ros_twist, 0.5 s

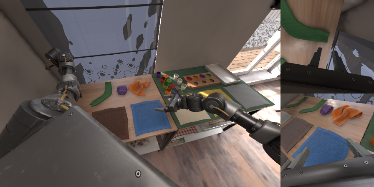R 510 148 859, 0 79 -62, 100 0 0, 110. L 323 865 867, 10 19 -98, 66 72 21, 33. Base. Head 34 49. Camera 115 45 1389, 54 37 -75, 56 -83 0

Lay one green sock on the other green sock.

right_twist: {linear: {x: 0.000, y: 0.000, z: 0.000}, angular: {x: 0.00, y: 0.00, z: 0.00}}
right_gripper: {position: 0.110}
left_twist: {linear: {x: -0.008, y: 0.010, z: 0.000}, angular: {x: -0.01, y: 0.02, z: -0.01}}
left_gripper: {position: 0.033}
cmd_vel: {linear: {x: 0.000, y: 0.000}, angular: {z: 0.000}}
head: {pan: 0.00, tilt: 0.00}
